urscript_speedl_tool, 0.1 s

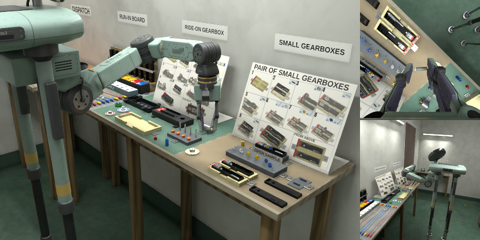R 93 493 1179, 4 100 -3, -99 4 14, 33. Base. Camera 628, 0 37 93, 100 1 0

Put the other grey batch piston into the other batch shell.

speedl(in_tool([0.129, -0.195, 0.017, 0.02, -0.03, 0.96]), a=5)
rq_move(194)
set_base([0.000, 0.000, 0.00])
